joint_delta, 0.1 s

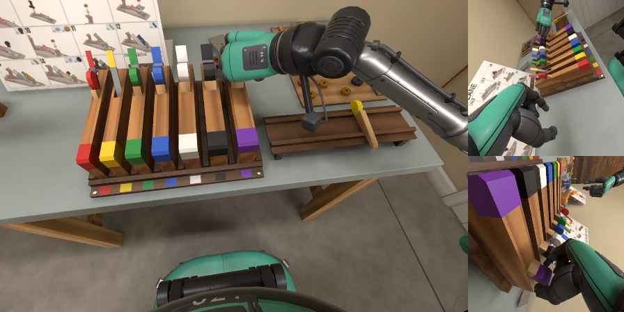R joints 52 52 -43 129 52 -54 -46, 528 -75 901, 76 0 -65, -1 100 -1, 21, tips 15 21 125, 15 72 126, 6 44 71, -10 41 63, -22 40 58. L joints 60 81 -29 92 117 -90 -58, 469 397 970, 1 0 -100, -33 94 0, 18, tips 15 -24 125, 15 -70 126, 7 -43 74, -10 -40 66, -21 -39 60. Torso joints 171. Base. Camera 167 -11 1195, 47 -9 -88, -14 -99 3

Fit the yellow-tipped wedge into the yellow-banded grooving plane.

R522506515522535461519499t500500500i500500500m500500501r500500501l500500500 L500501500500500500500501t500500500i500500500m500499500r500500500l500500500
